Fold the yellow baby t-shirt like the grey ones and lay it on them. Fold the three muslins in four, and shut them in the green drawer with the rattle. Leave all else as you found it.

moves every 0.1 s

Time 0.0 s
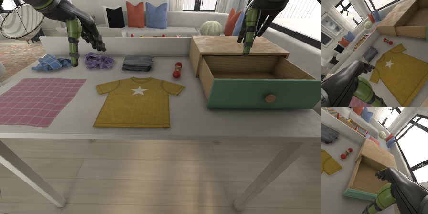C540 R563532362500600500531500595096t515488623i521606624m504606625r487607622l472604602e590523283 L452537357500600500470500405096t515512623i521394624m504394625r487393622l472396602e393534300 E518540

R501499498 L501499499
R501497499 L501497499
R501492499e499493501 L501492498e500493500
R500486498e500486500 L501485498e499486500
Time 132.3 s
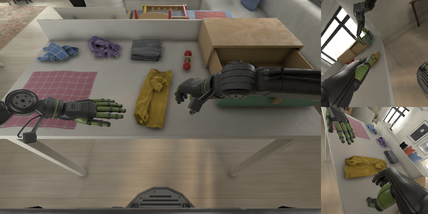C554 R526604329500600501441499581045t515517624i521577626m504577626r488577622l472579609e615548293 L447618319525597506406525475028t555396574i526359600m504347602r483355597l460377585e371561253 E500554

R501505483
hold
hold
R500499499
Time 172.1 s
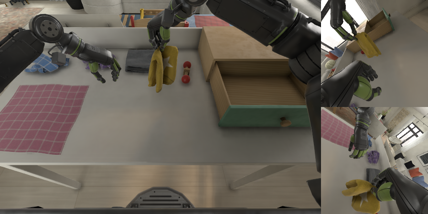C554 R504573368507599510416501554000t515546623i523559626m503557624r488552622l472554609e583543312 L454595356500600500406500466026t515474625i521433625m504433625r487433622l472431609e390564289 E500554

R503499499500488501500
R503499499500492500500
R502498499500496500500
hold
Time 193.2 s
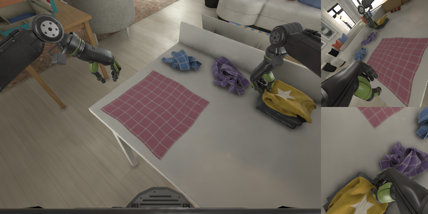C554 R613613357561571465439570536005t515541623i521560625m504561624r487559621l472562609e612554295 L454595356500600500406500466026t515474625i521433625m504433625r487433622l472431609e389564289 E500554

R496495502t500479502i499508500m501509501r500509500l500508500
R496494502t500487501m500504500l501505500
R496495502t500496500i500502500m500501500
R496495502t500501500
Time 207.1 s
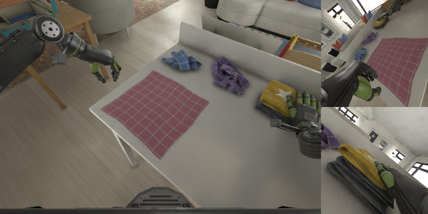C554 R637630337528585545545447572030t556603574i527644597m504653602r482645598l460623585e636553244 L454595356500600500406500466026t515474625i521433625m504433625r487433622l472431609e390564290 E500554

hold
hold
hold
hold
R499493499t500500501
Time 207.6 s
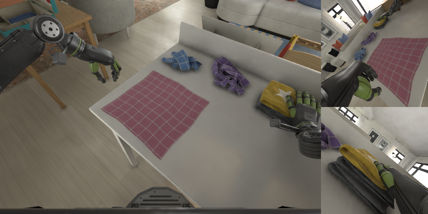C554 R637630337528585545545447572030t557604574i527644597m504653602r482645598l460623585e636553244 L454595356500600500406500466026t515474625i521433625m504433625r487433622l472431609e390564290 E500554

R498483498
R495472498t499500500
R493464496500499499500t497501500
R490466496499498500500t496502500
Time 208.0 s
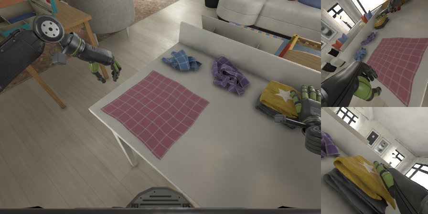C554 R635620335528585545544447573030t556603575i527644597m504653602r482645598l460623585e636549238 L454595356500600500406500466026t515474625i521433625m504433625r487433622l472431609e389564290 E500554

R488473495497497501500t499501500
R485477495496497502500
R481479495495496502500
R477480494494495503500t497501500
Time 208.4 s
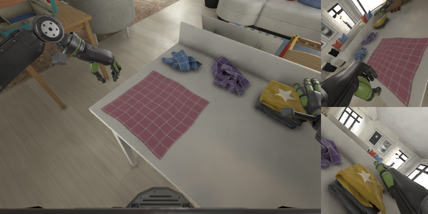C554 R629610334524588541542453578030t556604574i527644597m504653602r482645598l460623585e636545233 L454595356500600500406500466026t515474625i521433625m504433625r487433622l472431609e390564290 E500554

R473481493494495503500
R469482492495496502500t498501500
R465484492495496502500t502499500
R462487492494495503500
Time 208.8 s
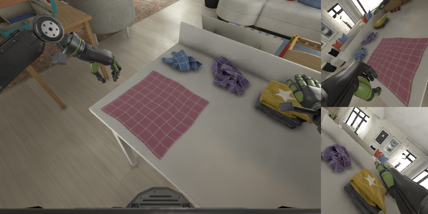C554 R617603331519592535539460583029t554605575i527644597m504653602r482645598l460623585e636543231 L454595356500600500406500466026t515474625i521433625m504433625r487433622l472431609e390564290 E500554

R458489491494495503500t501500500
R454490490494496503500
R454492490494496503500
R463496492496496502500t498501500
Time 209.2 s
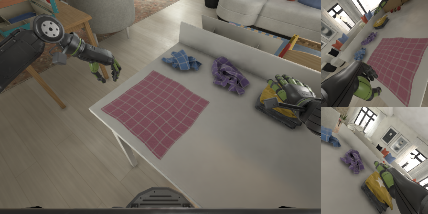C554 R596599327511596527534471589030t556604574i527644597m504653602r482645598l460623585e636546238 L454595356500600500406500466026t515474625i521433625m504433625r487433622l472431609e390564290 E500554

R480498496498498501500t497501500
R494499498t497501500
Rt499500500
Rt502499500
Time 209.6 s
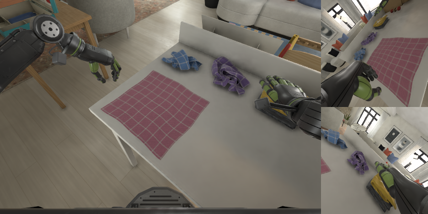C554 R591599326510596525533473591029t553605574i527644597m504653602r482645598l460623585e636548241 L454595356500600500406500466026t515474625i521433625m504433625r487433622l472431609e390564290 E500554

hold
hold
Rt501500500 B500505494
B500514483
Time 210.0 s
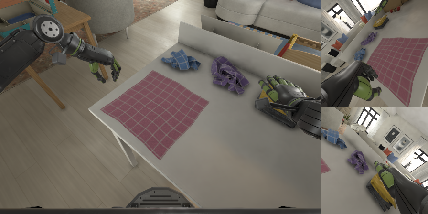C554 R591599326510596525533473591030t555604574i527644597m504653602r482645598l460623585e636548241 L454595356500600500406500466026t515474625i521433625m504433625r487433622l472431609e389564290 E500554

B500524469
B500533457
Rt501500500 B501542447
B502549439
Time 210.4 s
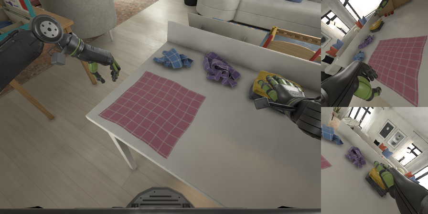C554 R590599326510596525533473591030t557604574i527644597m504653602r482645598l460623585e638548246 L453595356500600500406500466026t515474625i521433625m504433625r487433622l472431609e390564287 E500554

Rt499500500 B502553432
Rt497501500 B502556427
B503559425
Rt499501500 B503560424
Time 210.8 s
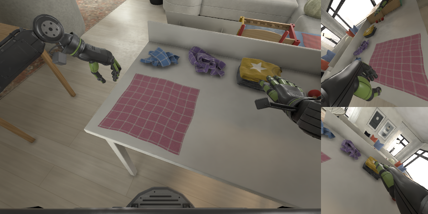C554 R591599326510596525533473591029t554604574i527644597m504653602r482645598l460623585e639548246 L454595356500600500406500466026t515474625i521433625m504433625r487433622l472431609e391564287 E500554

Rt501500500 B503558425
B502555429
Rt501500500 B502550435
Rt501499500 B502544443
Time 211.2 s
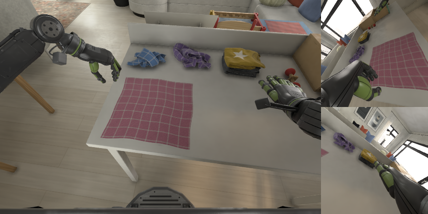C554 R591599326510596525533473591030t556604574i527644597m504653602r482645598l460623585e639548245 L454595356500600500406500466026t515474625i521433625m504433625r487433622l472431609e392564288 E500554

Rt499500500 B501537453
Rt497501500 B500528464
Rt494502500 B500519476
Rt498501500 B500509488
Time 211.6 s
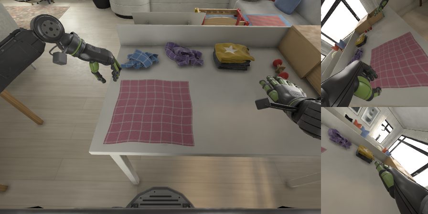C554 R592599326510596525533473591029t553605574i527644597m504653602r482645598l460623585e638548241 L454595356500600500406500466026t515474625i521433625m504433625r487433622l472431609e391564290 E500554

Rt502499500
hold
hold
hold
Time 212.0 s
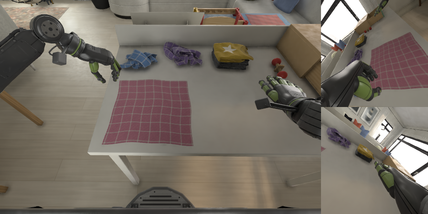C554 R591599326510596525533473591030t555604574i527644597m504653602r482645598l460623585e636548241 L454595356500600500406500466026t515474625i521433625m504433625r487433622l472431609e389564290 E500554

hold
Rt501500500i500501499
Rt514488507i499495506m500497504r500499501
Rt523462524i497482516m500485513r501493507l501498503
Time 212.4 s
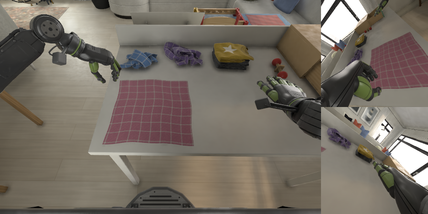C554 R591599326510596525533473591032t559601576i526643598m504652603r482644598l460623585e636548241 L454595356500600500406500466026t515474625i521433625m504433625r487433622l472431609e390564290 E500554

Rt509432540i496474521m500469519r503487512l505493508
Rt470413543i496475517m500466517r504472519l509487513
Rt441420525i498484509m500470509r504472516l510486512
Rt450451508i499487507r502480510
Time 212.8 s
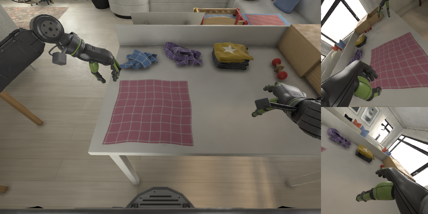C554 R591599326510596525533473591095t533501626i522612621m504610625r487614619l470609599e636548241 L454595356500600500406500466026t515474625i521433625m504433625r487433622l472431609e390564290 E500554

Rt473477497r501490504l503497503
R500499499t491492497l501497502
Rt496497499l501497502
Rr500499500
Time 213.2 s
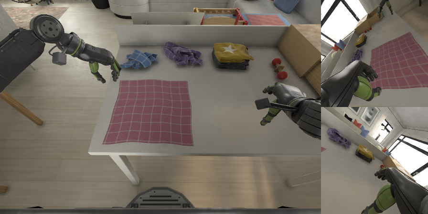C554 R591599326510596525533473591096t516488623i521606624m504606625r487608622l472603603e636548241 L454595356500600500406500466026t515474625i521433625m504433625r487433622l472431609e390564290 E500554

hold
hold
hold
R493499500499497500500t499508501i500487501m500491500r500492500l500492504 L503499500t500503500i500496500m500497500r500496500l500496500
R488498501498494500500t499511501i500483501m500487500r500488500l500489505 L506499502500501500500
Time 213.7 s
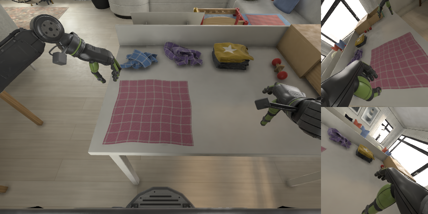C554 R590599326510596525531474591096t515490624i521602625m504604625r487604622l472600605e636548242 L454595356500600500406500466027t515474625i521432625m504432625r487432622l472430609e390564290 E500554

R491498500498495500500t500514501i500485501m500487501r500489500l500489504 L510500505500502500500m500497500
R496499499t500512500i500487500m500487500r500489500l500490502 L512500506
R499499499t500512500i500487500m500488500r500488500l500486501 L508500503
Rt500512500i500488500m500488500r500489500l500487500
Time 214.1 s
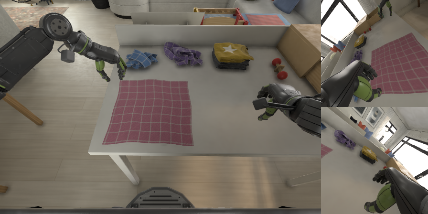C554 R588599326509597523527475593062t515507624i521581625m504586625r488588622l472583609e636549243 L458596358500600500405500468032t515477625i521429625m504430625r487429622l472427609e393565293 E500554

Rt500511500i500489500m500488500r500488500l500490500
Rt500510500i500495500m500488500r500488500
Rt500509500i500496500m500495500r500490500
Rt500503500m500496500
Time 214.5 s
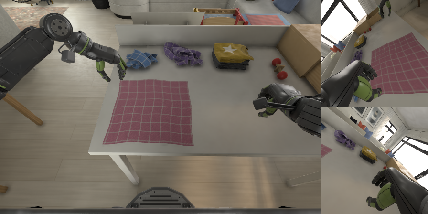C554 R588599326509597523527475593039t515518625i521572625m504573625r488575622l472574609e636549243 L459596358500600500405500468032t515477625i521429625m504430625r487429622l472427609e393565293 E500554

Rt500503500
Rt500503500i500498500
R497499502499498500500t500501500i499500500 L501499500500501500500
R492498507497496500500t500501500i500501500 L502500502
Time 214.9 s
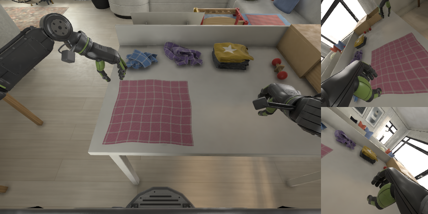C554 R587599326508597523526476593032t515523625i521569625m504571625r488571622l472573609e636549244 L459596358500600500405500468032t515477625i521429625m504430625r487429622l472427609e393565294 E500554

R487497513494493501500i500501500 L505501504
R482497518491491502500 L507502506500501500500
R478498520490489502500 L509502506
R476497517490488502500 L509502506501501500500
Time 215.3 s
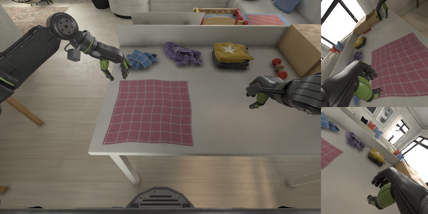C554 R580599333504599512514488598033t515523625i521570625m504570625r488571622l472573609e634553254 L462597361500600500405500469032t515477625i521429625m504430625r487429622l472427609e397565296 E500554

R474497512491487502500 L509502506501502500500
R473497506493487502500 L509502505
R472499501495486501500 L509502505500501500500
R472500498498485500500 L509502505500501500500
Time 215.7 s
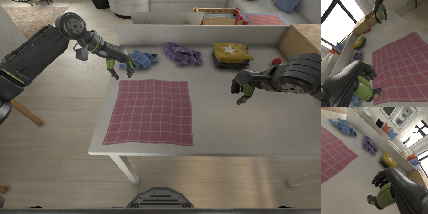C554 R569598336500600500494500600033t515523625i521570625m504570625r488571622l472573609e631555265 L466598364500600500404500471032t515477625i521429625m504430625r487429622l472427609e401566299 E500554

R471499496500484500500 L509503504
R470500495501484500500 L508502504500501500500
R468500494500484500500 L508502504
R468501493500484500500e493502516 L509502504501501500500
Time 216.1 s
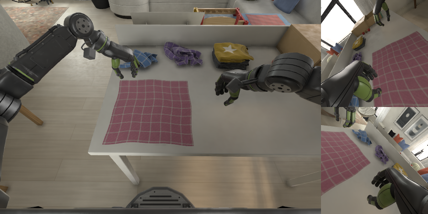C554 R557599335500600500473500596033t515523625i521570625m504570625r488571622l472573609e628557272 L469600366500600500404500473032t515477625i521429625m504430625r487429622l472427609e404566302 E500554

R468501493500484500500 L509503504501502500500
R468501492500484500500 L509502504
R467501492500484501500 L509503504500501500500
R467502491500484501500 L510503505500501500500
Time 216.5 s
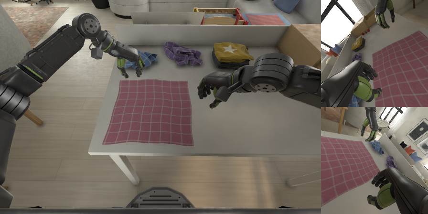C554 R542599332500600500448500585033t515523625i521570625m504570625r488571622l472573609e623559279 L474601368500600500403500475032t515477625i521429625m504430625r487429622l472427609e409567304 E500554

R468502490500484500500 L510504505500501499500
R468502489500483500500 L511504506500502499500
R467503487500483500500 L512505507
R466504484501484500500 L513505508501502500500
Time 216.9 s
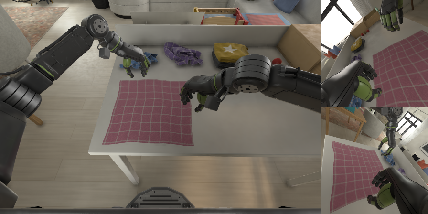C554 R528601328500600500428500570033t515523625i521570625m504570625r488571622l472573609e617561288 L479603371501600500403501477032t515477625i521429625m504430625r487429622l472427609e414567307 E500554

R466506481500484501500 L514506508501502499500
R465507479500484501500e480506518 L515506509501502499500
R465509478500484500500 L515507509500503499500
R466510477500484500500 L515508509500503499500
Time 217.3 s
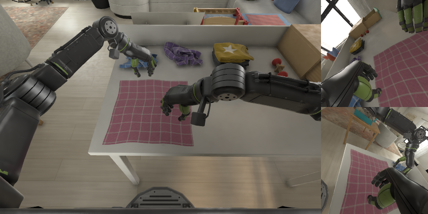C554 R513605319500600500414500550033t515523625i521570625m504570625r488571622l472573609e608565296 L486607376502600500402502481032t515477625i521429625m504430625r487429622l472427609e423568310 E500554

R468512479500484500500 L514510509501502499500
R469513482500484500500 L514511508501502499500
R472518485501485501500 L513514506
R475524488501486502500 L511519504501501500500
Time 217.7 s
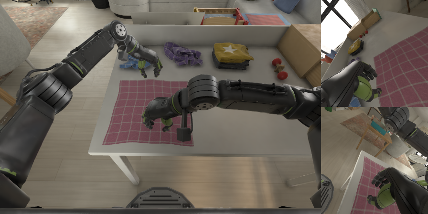C554 R499611312500600500404500528033t515523625i521570625m504570625r488571622l472573609e598570302 L492613380503600500401503484032t515477625i521429625m504430625r487429622l472427609e432569312 E500554

R481527492500489503500 L509521502501501500500
R487526495500492503500 L506520501
R492519497501495502500 L504514500
hold
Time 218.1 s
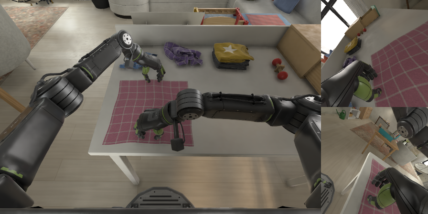C554 R493622309497600500401497516033t515523625i521570625m504570625r488571622l472573609e593577301 L495621381503600501401503484032t515477625i521429625m504430625r487429622l472427609e437572312 E500554

hold
L499498499
R500499499
hold
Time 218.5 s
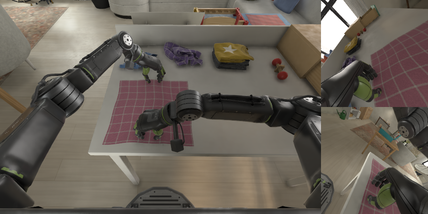C554 R493623310496600501401496515033t515523625i521570625m504570625r488571622l472573609e593577301 L495622381503600501401503484032t515477625i521429625m504430625r487429622l472427609e437572312 E500554

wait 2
L500498498
R501499499
L500498499
R500499499
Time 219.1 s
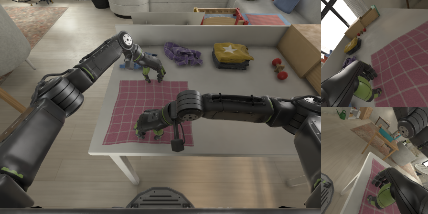C554 R493623310496600501401496515033t515523625i521570625m504570625r488571622l472573609e594577301 L495621381503600501401503484032t515477625i521429625m504430625r487429622l472427609e437572312 E500554

hold
R499500499 L499500499
R499505498 L499506503
R499510497 L499511507
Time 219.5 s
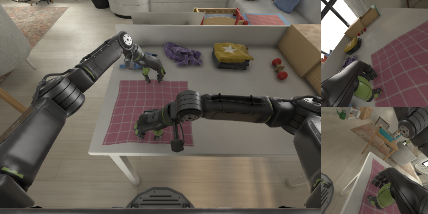C554 R493624309497600501401496515033t515523625i521570625m504570625r488571622l472573609e594578301 L495623382503600501401504484032t515477625i521429625m504430625r487429622l472427609e439572312 E500554

R499508498 L500509505
R499504499 L500504501
hold
R500503500 Lt499499499
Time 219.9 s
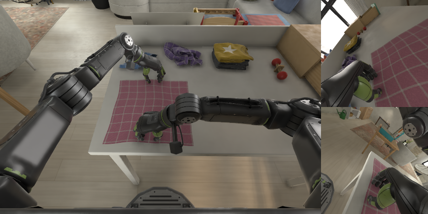C554 R492625310496600501401496515033t514523624i521570625m504570625r488571622l472573609e593579302 L495624384503600501401504484033t516477625i521429625m504430625r487429622l472427609e443571314 E500554

R500502500 L498503499
Rt501501500 L499502499
Rt501501500
hold
R500501499 Lt498499500
